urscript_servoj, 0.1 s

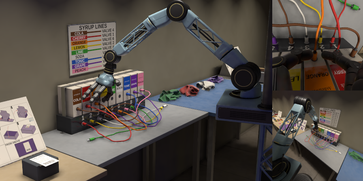R joints 7 45 11 86 2 36 -74, 882 48 168, 23 15 -96, 26 94 21, 18, tips 0 -23 158, 30 125 157, 0 19 160, -30 124 157. Torso joints 583. Base. Camera -78 2043 781, 34 -91 -24, -94 -35 0
servoj([0.1159, 0.7798, 0.1892, 1.5049, 0.0278, 0.6311, -1.2982])
rq_move(224)
set_thumb([0.000, -0.023, 0.158])
set_index([0.030, 0.125, 0.157])
set_middle([0.000, 0.019, 0.160])
set_ring([-0.030, 0.124, 0.157])
set_torso([0.583])
set_base([0.000, 0.000, 0.0000])

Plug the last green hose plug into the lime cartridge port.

servoj([0.1219, 0.7231, 0.2336, 1.5698, 0.0138, 0.6473, -1.3578])
rq_move(226)
set_thumb([0.000, -0.022, 0.158])
set_ring([-0.030, 0.125, 0.157])
set_base([0.000, 0.000, 0.0002])
